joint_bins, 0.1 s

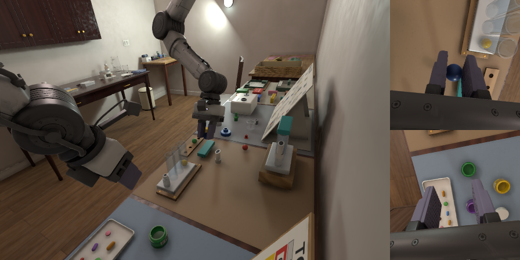R joints -44 73 -45 122 17 -21 152, 8 -313 224, -1 42 -91, 100 2 0, 46. L joints -48 -2 -25 107 6 -55 102, 31 3 149, 1 -42 -91, -100 -2 0, 23. Torso joints 670. Base. Camera 295 -486 470, -47 75 -47, 87 49 -8

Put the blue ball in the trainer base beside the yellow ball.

128 128 128 128 128 128 128 124 124 125 121 125 119 130 126 51 128 128 128 128
